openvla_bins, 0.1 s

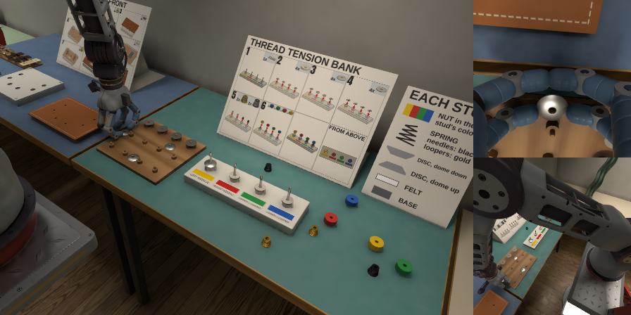R -344 -77 979, -6 79 62, 46 -53 71, 0, tips 18 -8 130, 18 4 130, -18 20 130, -18 -21 130. Base. Camera 575, 6 -78 -62

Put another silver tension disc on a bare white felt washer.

129 122 123 128 128 128 0 128 128 128 128 128 128 128 128 128 128 128 128 128 128 128
